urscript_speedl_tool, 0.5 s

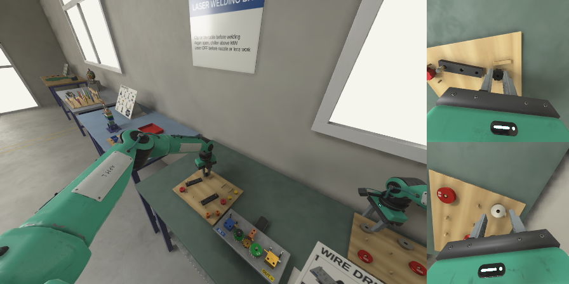R 649 625 348, -1 100 0, 22 0 98, 51. L -42 656 654, 1 100 0, 88 -1 48, 22. Base. Camera 689, 0 55 84, 100 0 0

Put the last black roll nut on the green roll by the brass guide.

speedl(in_tool([0.000, 0.000, 0.000, 0.00, 0.00, 0.00]), a=5) # right
rq_move(136) # right
speedl(in_tool([-0.145, -0.009, -0.092, 0.00, 0.00, -0.52]), a=5) # left
rq_move(224) # left
set_base([0.000, 0.000, 0.000])
